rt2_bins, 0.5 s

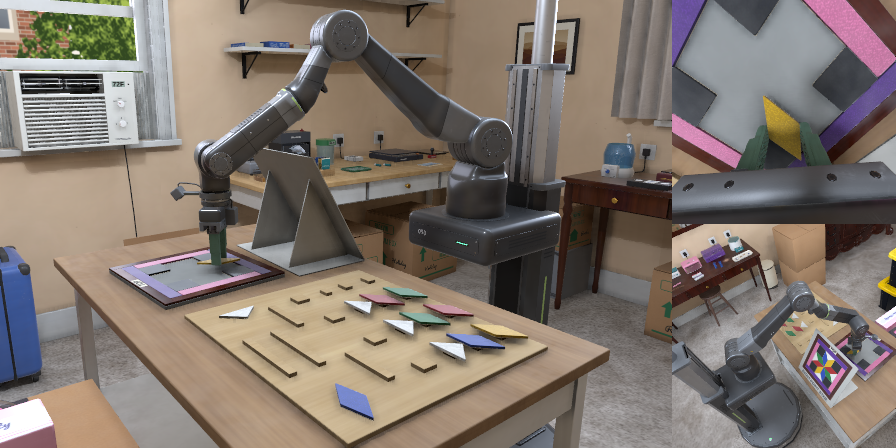R 646 -241 40, -1 0 -100, -66 -75 0, 37. Base. Camera 1174 888 428, -59 -77 -25, -80 60 0

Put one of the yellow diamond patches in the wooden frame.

0 129 127 125 128 128 130 177 128 128 128
